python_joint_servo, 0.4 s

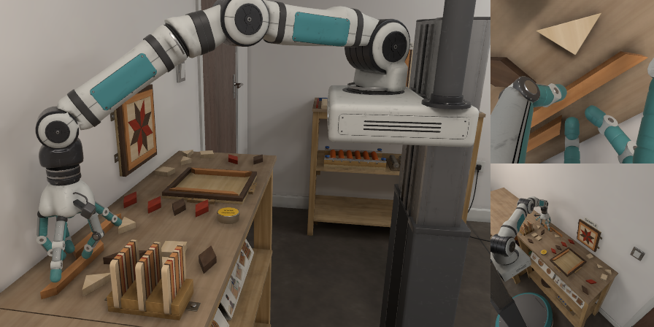R joints -33 75 49 0 57 34, 656 392 45, 0 0 -100, 100 -2 0, 32, tips 0 -24 146, 112 -36 129, 14 19 146, -14 19 147, -113 -37 129. Torso joints 844. Base. Camera 185 1080 465, 17 -94 -30, -98 -18 0
arm.servo_j([-0.579, 1.301, 0.848, 0.004, 0.991, 0.594])
arm.gripper.move(0.032)
arm.move_thumb(0.000, -0.024, 0.146)
arm.move_index(0.112, -0.036, 0.129)
arm.move_middle(0.014, 0.019, 0.146)
arm.move_ring(-0.014, 0.019, 0.147)
arm.move_little(-0.113, -0.037, 0.129)
torso.move(0.844)
base.move(0.000, 0.000, 0.000)

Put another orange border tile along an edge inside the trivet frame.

arm.servo_j([-0.577, 1.297, 0.854, 0.004, 0.988, 0.591])
arm.move_thumb(0.000, -0.025, 0.146)
